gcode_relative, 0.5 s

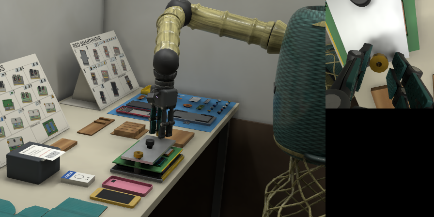R 567 173 891, 1 1 -100, 73 -68 0, 36. Base. Camera 373 1862 1494, 11 -95 -30, -99 -13 7

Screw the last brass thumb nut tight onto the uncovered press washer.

G91 G1 X-0.4 Y0.5 Z-0.4 A0.2 B0.2 C-3.6 S18.1
